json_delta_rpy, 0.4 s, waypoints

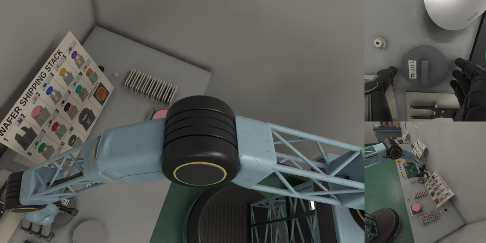R 889 54 36, -1 0 -100, 24 97 -1, 131, tips 0 -78 176, 30 76 178, 0 76 179, -30 76 179. Camera 640 159 1008, -13 -45 -88, -98 -9 19

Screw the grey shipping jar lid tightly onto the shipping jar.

{"arm": {"position": {"x": -0.5, "y": -0.1, "z": -12.1}, "rotation": {"roll": 0.0, "pitch": -0.1, "yaw": 0.0}, "thumb": {"thumb_x": 0.0, "thumb_y": 0.1, "thumb_z": -0.4}, "index": {"index_x": 0.0, "index_y": 0.0, "index_z": -0.1}, "middle": {"middle_x": 0.0, "middle_y": 0.3, "middle_z": -0.1}, "ring": {"ring_x": 0.0, "ring_y": 0.3, "ring_z": 0.0}}}
